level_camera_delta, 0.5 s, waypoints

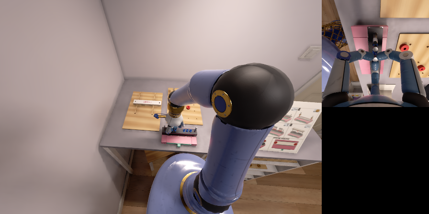R 66 624 337, 0 100 0, 56 0 83, 8, tips 0 -12 131, 11 6 132, -10 5 131. Base. Head 5 52. Camera 704, 0 78 62, 100 0 0

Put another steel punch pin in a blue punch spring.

R502500497500500500492t500503498i494497496m505497497 B500500500 E500499
